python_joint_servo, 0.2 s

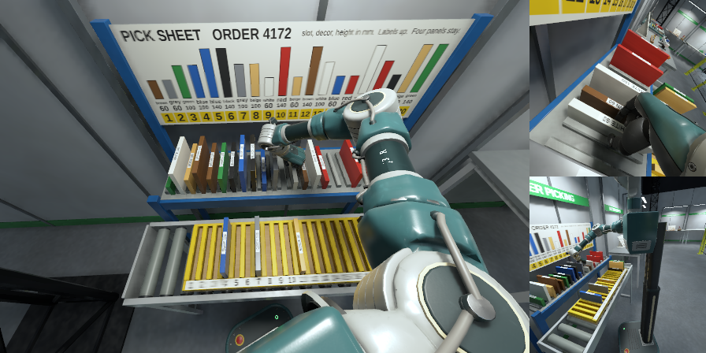R joints 86 42 -123 75 -110 83 -22, 562 -384 957, 16 -7 -99, -40 -92 0, 14, tips 15 26 124, 15 67 125, 6 43 74, -10 40 66, -22 39 59. Torso joints 863. Base. Head -26 52. Camera 122 -38 1577, 55 -27 -79, -44 -90 0
arm.servo_j([1.499, 0.740, -2.154, 1.301, -1.927, 1.442, -0.379])
arm.gripper.move(0.014)
arm.move_thumb(0.015, 0.026, 0.124)
arm.move_index(0.015, 0.067, 0.125)
arm.move_middle(0.006, 0.043, 0.074)
arm.move_ring(-0.010, 0.040, 0.066)
arm.move_little(-0.022, 0.039, 0.059)
torso.move(0.863)
base.move(0.000, 0.000, 0.000)
head.move(-0.455, 0.909)

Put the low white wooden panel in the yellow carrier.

arm.servo_j([1.500, 0.743, -2.154, 1.302, -1.928, 1.441, -0.380])
arm.move_index(0.015, 0.068, 0.125)
arm.move_middle(0.006, 0.044, 0.075)
arm.move_ring(-0.010, 0.040, 0.065)
head.move(-0.452, 0.907)
